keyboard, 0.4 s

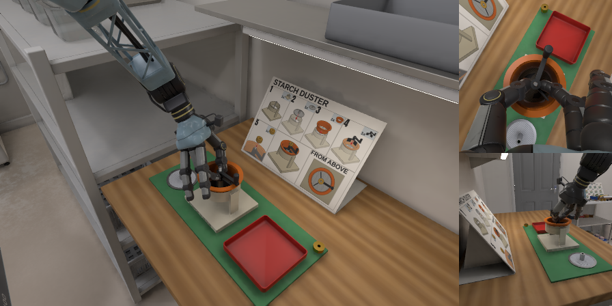R -33 543 617, 47 85 -24, -45 0 -89, 13, tips 0 -19 175, 30 109 170, 0 17 177, -30 109 169. Camera 686, 0 61 79, 100 0 0

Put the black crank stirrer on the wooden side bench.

> r21 x12 index 0 0 -1 ring 0 -8 5
